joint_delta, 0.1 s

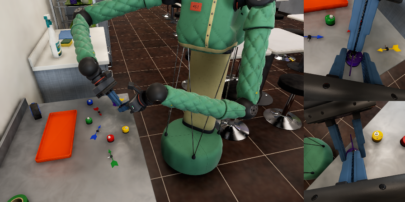R joints 63 56 -83 107 -74 55 -60, 686 -175 97, -9 65 -76, 99 14 0, 1. L joints 23 12 -39 105 57 -68 144, 679 -158 74, 12 -81 -58, -99 -15 0, 29. Torso joints 759. Camera 1257 354 639, -70 -43 -57, -52 85 0

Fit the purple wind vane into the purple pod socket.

R500500500500501500500512 L500500500499500501500472
